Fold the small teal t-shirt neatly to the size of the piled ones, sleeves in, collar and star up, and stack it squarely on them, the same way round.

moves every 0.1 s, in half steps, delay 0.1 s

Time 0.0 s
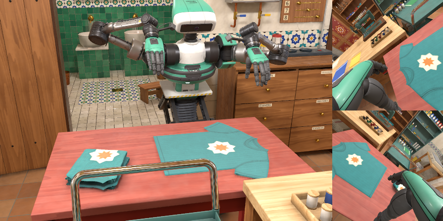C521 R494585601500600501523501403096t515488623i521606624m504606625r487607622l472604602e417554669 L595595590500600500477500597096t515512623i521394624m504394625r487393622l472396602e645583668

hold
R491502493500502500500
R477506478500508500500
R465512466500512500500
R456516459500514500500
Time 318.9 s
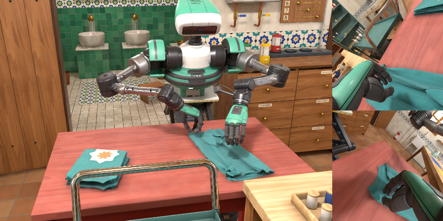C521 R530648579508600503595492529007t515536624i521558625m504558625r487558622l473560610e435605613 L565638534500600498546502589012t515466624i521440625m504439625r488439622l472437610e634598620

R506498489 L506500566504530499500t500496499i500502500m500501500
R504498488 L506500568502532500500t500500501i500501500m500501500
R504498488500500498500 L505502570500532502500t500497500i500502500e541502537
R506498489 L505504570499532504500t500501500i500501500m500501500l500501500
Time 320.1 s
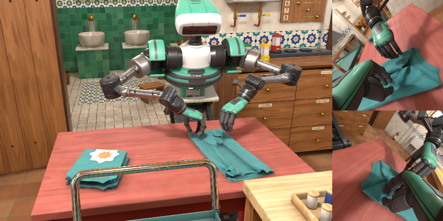C521 R533650573509600504595490529008t514535624i521558625m504558625r487558622l473561610e439607610 L567642572493600497589508545008t515464624i522442625m504441625r488441622l472439610e653603641

R503510494 L495526534499516504500
R503510496 L496530528502508502500e506504513
R503510496 L497538522500504500500e504504511
R500508498 L495540517500502500500
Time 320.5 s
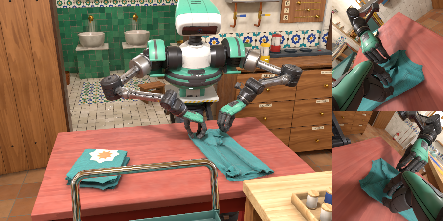C521 R534652572509600504595490529008t514535624i521558625m504558625r487558622l473561610e441608609 L566648580490599497594510533009t515465624i521442625m504441625r488441622l472439610e655605645

R500508498 L496530512
R500506500 L499514504
R500504500 L500506500
R500504500 L500506500
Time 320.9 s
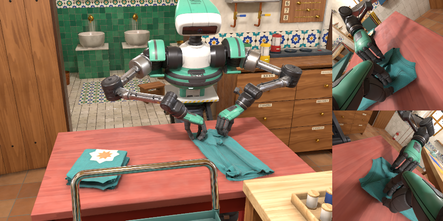C521 R534654571509599504595490529008t514535624i521558625m504558625r487558622l473561610e441609609 L566653582490599497594510533009t515465624i521442625m504441625r488441622l472439610e655606646

R500504500 L500504500
R500506500 L500504500
R500506500t501500501 L500506500
R500506500 L500508500
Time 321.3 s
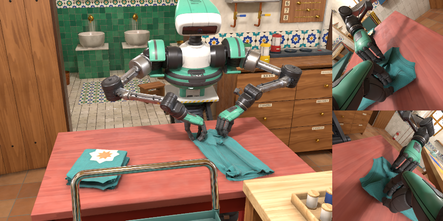C521 R534655571509599504595490529008t514535624i521558625m504558625r487558622l473561610e441609609 L566654582490599497594510533009t515465624i521442625m504441625r488441622l472439610e655606646

hold
hold
R499506506 L500506502i501500500m500501500
R498506510 L499506508
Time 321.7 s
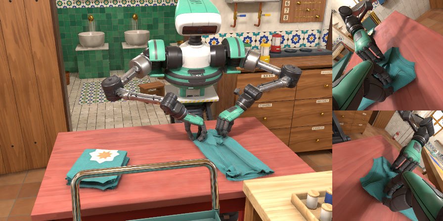C521 R534655572509600503595490529007t514536625i521558625m504558625r487558622l473561610e441609609 L566654582490599497594510533008t515464624i521442625m504441625r488441622l472439610e655606646

R498506514i501500500 L500506512500502500500t500501501
R499504518500502498500t502498500 L500506516t501501501
R497504520t503498500 L498504516502502500500
R497504520502502500500 L497504518502502500500t502503501
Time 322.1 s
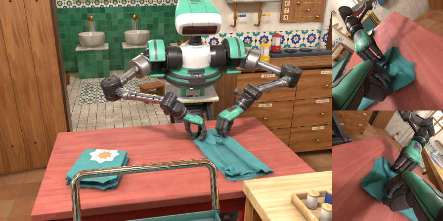C521 R534655574510599503595489529007t514536624i521558625m504558625r487558622l473561610e439609611 L566654584490599496594510532006t513463624i521442625m504442625r488441622l472439610e656606647

R497504520502502500500 L497504520t503503501
R499504522t502498501 L499504520500502500500t503504501
R497504522500502500500 L499504518502502500500t503504501i499499501
R497504522t502497501i499500500m500501501e487492508 L499504518502504500500t503504501m500500501
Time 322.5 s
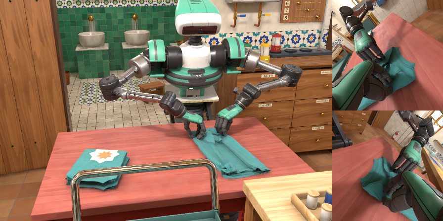C521 R533655578510599503596489527007t515536624i522558625m504558625r487558622l473561610e436609613 L566654587490599496595510531007t514463624i521442625m504442625r488441622l472439610e657606649

R497504520502502500500 L499504518t503504501
R497504520502504500500 L497504518
R497504520 L497504518500502500500
R497504518 L499504518
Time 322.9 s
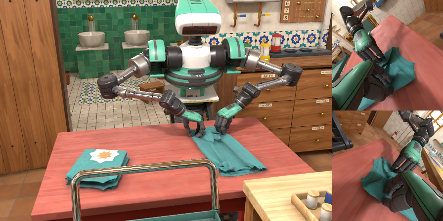C521 R533655582510599503596489525008t515535624i521558625m504559626r487558622l473561610e434608615 L565654591490599497595510529009t515465624i520441626m504442626r488441622l472439610e658606651

R498504516 L500504516502502500500m499499500
R498504514500502500500 L498504512i501500499m499499499
Rm500500499 L499504508
hold
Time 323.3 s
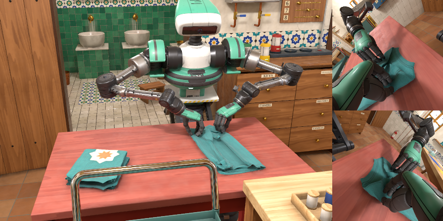C521 R533655585510599502596489525009t515535624i521558625m504559626r487558622l473561610e433607616 L565654593490599497595510528009t515465625i521442625m503441625r488441622l472439610e658605652

Lm501500500
hold
Rm500500501
hold
Ri501500500 B495501498
B483504494
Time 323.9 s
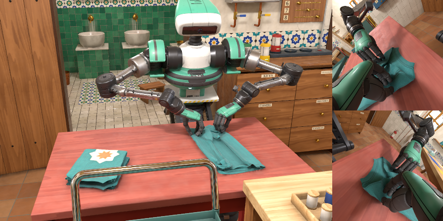C521 R532655585510599502596489524008t515535624i521558625m504558625r487558622l473561610e433607616 L565654593490599497596510528009t515465624i521441625m504441625r488441622l472439610e658605652

R499504506 B467507488
Rt502498501 B453510484
Rt502497501 Li499500501 B446512481
Lm500500501 B446512481
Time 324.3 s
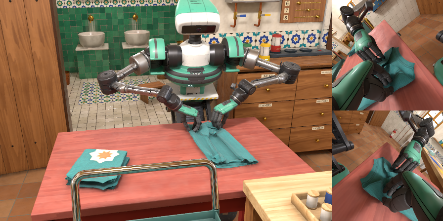C521 R529654603510599502597489520008t515535624i522558625m504558625r487558622l473561610e431607638 L562654610490599497597510524009t515465625i521441625m504441625r488441622l472439610e658605665

Rt502498501 B454511483
R501506496502500500500 L501506496 B466508488
Lt501502500i501500499 B483504493
hold
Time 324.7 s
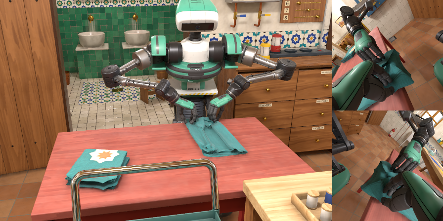C521 R528654619510599501598490517009t515535625i522558625m504558625r487558622l473561610e431607656 L561654625490599497597510520010t516466625i520442626m504441626r488441622l472439610e659605674

R497506493t501499500
Ri499500500 Lt500501500m500500499
Rt498498500
Lt498502501i499499501
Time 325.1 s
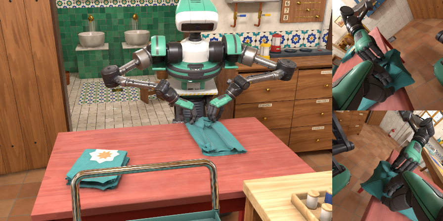C521 R528655618510599502598489517007t517536624i521559625m504558625r487558622l473561610e431607657 L561654624490599498597510520009t517466624i521442625m504442625r488441622l472439610e659605675

Rt498497500 Lt498497499i499501500m500501500r500505500l500506500
Rt498497501 Lt499493498i499503499m500503500
Lt500490497i500505498m500504499r500505500
Rt498497501m500501500 Lt500493498i500503499m500502499
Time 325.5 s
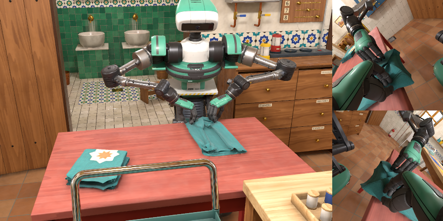C521 R528655619510599502598489517007t516536624i521558625m504558625r487558622l473561610e431607657 L561654624490599498597510520004t516461623i520443625m504443625r488445622l472444610e659605675

Rt497497501 Lt500497499
R500500500 L500500500m500501500l500501500
Lt500500501i500501500m500501500
Lt500501500i500499500
Rt499498500 Lt500502501r500501500
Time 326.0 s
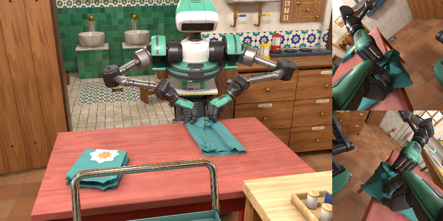C521 R528654619510599502598489517009t514534625i521558625m504559625r487558622l473561610e431607657 L561654624490599498597510520001t515460623i521444624m504444624r488447622l472445610e659605675

Lm500500501l500501500
Rt500498500 Lt500502501i500500501
Rt500499500 Lt500502501
Lt500503501i500500501
Lt500502501m500501500r500501500l500501500
Rt501499500m500499500 Lr500502500
hold
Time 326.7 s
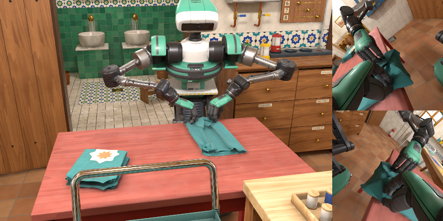C521 R528654619510599502598489517009t514534624i521558625m504558625r487558622l473561610e431607657 L561654624490599498597510520002t515461624i521444625m504445625r488449622l472447610e659605675

Rt501500500 Lt500501500l501501500
Rm500501500 Lm500501500
hold
hold
hold
Rt501500500
hold
Ri501500500
Rt501500500
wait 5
Ri499500500m500499500
Rt500501500
hold
hold
Rm500501500
Rt500499500r500501500 L500500500i501500500
R501486496 L502488498m500499500r500499500l499498500
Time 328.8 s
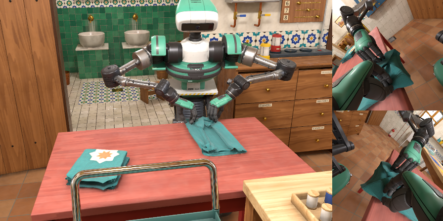C521 R528655619510599502598489517008t515535624i521558625m504559625r487559622l473561610e431607657 L561654624490599498597510520002t515462624i521444625m504445625r488450622l473448610e659605675

R499470494i500501500m500501500r500501500l500501500 L503470494t500502501i500499500m500498500r500495500l499495500
R499462492t500499500r500501500 L504460490t500504501i500497500m500496500r500493500l501494500
R499464492t500498500i500502500m500501500r500502500l500502500 L505462491t500502500i500498500m500497500r500493500l501495500
R502468486502506500500m500501500 L506470487502492500500t500503500i500497500m500496500r500494500l500494500
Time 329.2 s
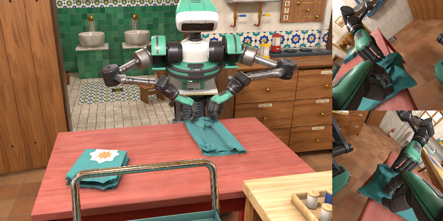C521 R527649617510599502598489517010t515534624i521559625m504559625r487560622l472562610e431606657 L561648623490599498597510520007t515464625i521442625m504443625r488444622l473443610e659604675

R503474482502514500500t500498500i500502500m500502500r500502500l500502500 L507476483502484500500t500501500i500499500m500499500r500497500l499496500
R503480478504518501500 L507480479504480501500t500503500i500497500m500497500r500496500l499495500
R502480474504520501500t500498500i500502500m500502500r500502500l500502500 L510480475504480501500t500501500i500499500m500499500r500498500l500498500
R503480470504522501500 L511482471504478503500t500503500i500497500m500497500r500497500l500497500
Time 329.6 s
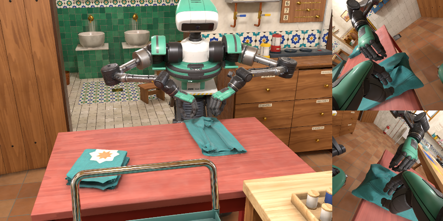C521 R528644613510599503599490507014t515532624i521561625m504561625r487562622l472564610e431604655 L563643619490599499595510531012t515467624i521440625m504440625r488439622l472437610e659602674

R505482466504522501500t500498500i500502500m500502500r500502500l500502500 L511482465504476503500t500501500i500499500m500499500r500499500l500499500
R506482460504524501500t500498500m500502500r500502500 L512482461504476501500t500504500i500496500m500497500r500497500l500497500
R507482457504524501500i500502500m500502500l500502500 L514484460504476501500t500501500i500499500m500499500r500499500l500499500
R507484455504524501500t500498500i500503500m500503500r500502500l500502500 L515486456504474501500t500504500i500496500m500496500r500496500l500496500
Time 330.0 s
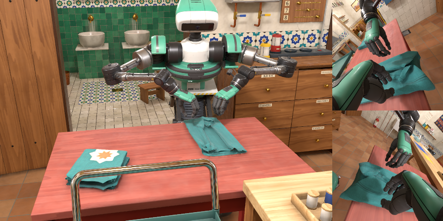C521 R529640606510599505599490490019t515530624i521563625m504564625r487564622l472566610e433603653 L565640612489599501588510546018t515469624i521437625m504437625r488436622l472435610e659601673

R508486451504524501500i500502500m500502500e515488482 L516486452504474501500t500501500i500499500m500498500r500499500l500498500
R510486449504526501500t500497500i500503500m500503500r500503500l500503500 L514486450504474501500t500504500i500496500m500496500r500496500l500496500
R510490447504528501500i500501500r500502500l500502500 L516490448504472503500t500501500i500499500m500499500r500499500l500499500
R510492447504528501500t500496500i500503500m500503500r500503500l500504500 L514494448504472503500t500504500i500496500m500496500r500496500l500496500
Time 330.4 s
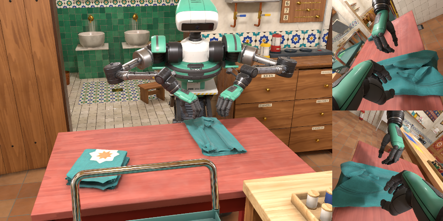C521 R531637594511599506595492470025t515527624i521567625m504567625r487567622l472569610e437601648 L569637601488599502576508565025t515473624i521434625m504433625r488433622l472431610e657601670

R511494445504526501500t500498500i500502500m500501500l500502500 L517494446504472501500t500501500i500499500m500499500r500499500l500499500e489492480
R512494447504526501500t500496500i500504500m500503500r500504500l500503500 L514494448504472501500t500504500i500496500m500496500r500496500l500496500
R512498449506528501500t501498500i500502500m500502500r500502500 L514498448504472501500t500502500i500499500m500499500r500499500l500499500
R514500448504528501500t501496500i500504500m500504500r500504500l500504500 L512500447506472501500t500504500i500496500m500497500r500496500l500496500
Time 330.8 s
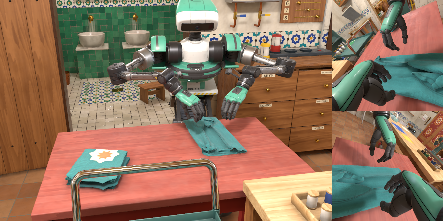C521 R533636583511599508587494451032t515523624i521570625m504570625r487571622l472573610e443600643 L571636589486599503561506579031t515476624i521430625m504430625r488430622l472428610e654600665

R515500446504528501500t500498500i500501500m500502500r500501500l500502500 L511500445504472501500t500502500i500499500m500499500r500499500l500499500
R517502446504526501500t500496500i500504500m500504500r500504500l500504500 L511500443504472501500t500504500i500496500m500496500r500497500l500497500
R517502446504526501500t500498500i500501500m500502500r500501500l500501500e534488477 L511502443504472501500t500501500i500499500m500499500r500499500l500499500
R518502446504526501500t500496500i500504500m500504500r500504500l500504500 L511502443504472501500t500503500i500497500m500497500r500497500l500497500
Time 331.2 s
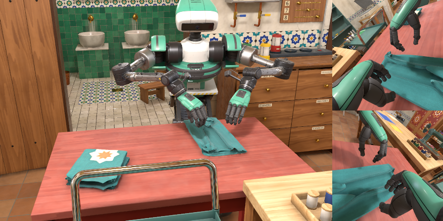C521 R536637571513599510576496435039t515520624i521574625m504574625r487574622l472576610e450599639 L574637577485599504544503590037t515479624i521427625m504427625r487427622l472425610e649600659

R518502448504526501500t500498500i500501500m500501500r500501500l500501500 L509504443504472503500t500501500i500499500m500499500r500499499l500498500
R518504450504526501500t500496500i500504500m500504500r500504500l500504500 L507504444504474503500t500503500i500497500m500497500r500497499l500497500
R518506450504526501500t500499500i500501500m500501500r500502500l500501499 L506506446504474501500t501501500i500499500m500499500r500499500l500499500e470492471
R518504452504524501500t500496500i500504500m500504500r500504500l500504499 L506506448502476500500t501503500i500498500m500498500r500497500l500498500
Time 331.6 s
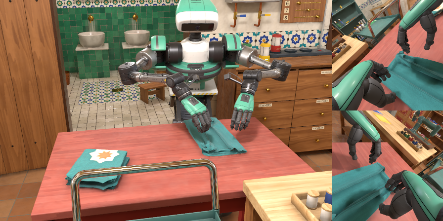C521 R540638561514598511563500422045t515517624i521577625m504577625r487577622l472579610e459597634 L575638566483598504526500596041t515481624i521425625m504425625r487424621l472422610e643600653

R517504456502522500500t500498500i500501500m500501500r500501500l500502500 L506504450502476500500t500502500r500499500
R516508460502522500500t500497500i500503500m500503500r500503500l500503500 L505508454504476501500t500502500i500498500m500498500r500498500l500498500
R514508462504522501500 L504506458504478501500
R514508464504520501500 L504508462502480500500t500501500
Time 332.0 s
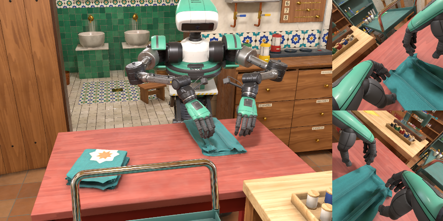C521 R543639552515598512550502413050t515514624i521579625m504580625r487580622l472582609e468596631 L576639556481598504510498599045t515483624i521423625m504423626r487423621l472421610e636600648

R513508468502516502500 L504508464502482500500
R512516474500510502500 L505516468502488500500
R510524475 L502524472
R510534477 L502534476
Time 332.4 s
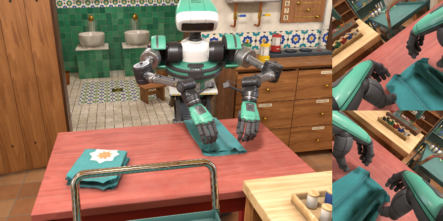C521 R546643545515598512543504410051t515514624i521580625m504580625r487581622l472583609e477597630 L577643549481598504501496600046t515483624i521423625m504423626r487422622l472420610e630600645

R509534481 L499534478
R506524489 L502524486
L499508496498500500500
hold
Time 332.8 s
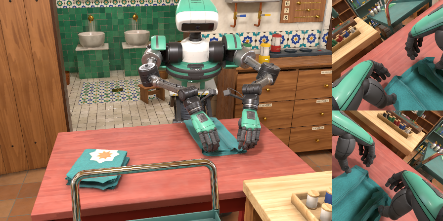C521 R547648543515598511543504410051t515514624i521580625m504580625r487581622l472583609e482598629 L577648546481598504501496600046t515483624i521423625m504423626r487422622l472420610e627602643

L500498502
R500500500
hold
R500502500 L500502500
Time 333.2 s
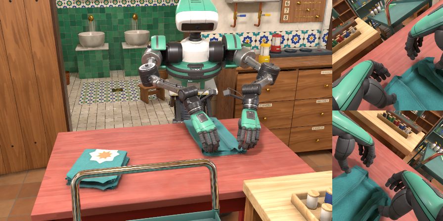C521 R547648543515598511543504410051t515514624i521580625m504580625r487581622l472583609e482598629 L577648546481598504501497600046t515483624i521423625m504423626r487422622l472420610e627602644

R500504500 L500504500
R500508500 L500508500
R502510500 L500512500
R502512502 L500514502
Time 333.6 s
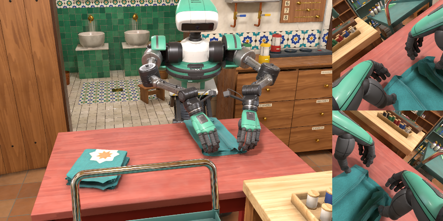C521 R547649543515598511543504410051t515514624i521580625m504580625r487581622l472583609e482599629 L577649546481598504501497600046t515483624i521423625m504423626r487422622l472420610e627602644

R500514502 L500514502
R498516500 L500512500
R500516500 L500514500
R502514500 L500514500
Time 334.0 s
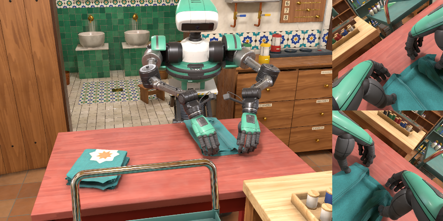C521 R547653543515598511543504410051t515514624i521580625m504580625r487581622l472583609e483600630 L577653546481598504501497600046t515483624i521423625m504423626r487422622l472420610e627604644

R500514500 L500514500
R498512500 L500512500
R500510502 L500510502
R500510502t500503500i500499500m500499500r500495500l500495500 L499512504t500497500i500501500m500501500r500505500l500504500
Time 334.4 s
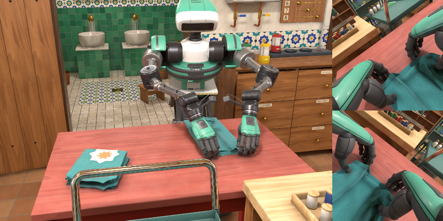C521 R547655543515598511543503410051t515514624i521580625m504580625r487581622l472583609e483602630 L577654546481598503501497600046t515483624i521423625m504423625r487422622l472420610e626605644

R497508504t500508500i500497500m500498500r500494500l500494500 L499510504t500492499i499504500m500502500r500506500l500506500
R497508504t501515498i500493499m500496499 L499510506t501485498i499508499m500505500
R497508504t502525495i500488498m500493499r500497500 L501510506t502476494i499513498m500508499r500503500
R497508506t502523494i500488498m500492499r500497500l500497500 L501510506t502472491i500515496m500511498r500503500l500503500e506496501
